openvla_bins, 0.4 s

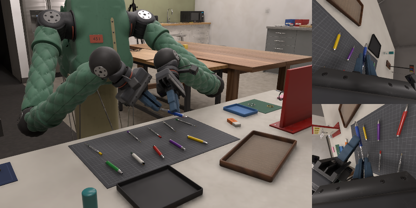R 0 6 889, 68 58 45, -51 81 -28, 5. L 57 17 859, 10 79 -60, -51 -48 -71, 9. Camera 382, -1 -95 -31

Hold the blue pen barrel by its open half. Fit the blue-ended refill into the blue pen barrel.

141 132 116 128 128 128 1 128 128 128 128 128 128 0
